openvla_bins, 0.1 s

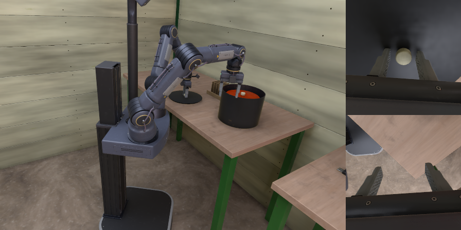R 294 -109 1251, -7 89 44, 99 11 -7, 75. L 95 -156 1814, -6 89 44, 22 45 -87, 44. Base. Camera 681, 6 -90 -44

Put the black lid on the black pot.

128 128 128 128 128 128 173 128 128 128 128 128 128 10 128 128 128
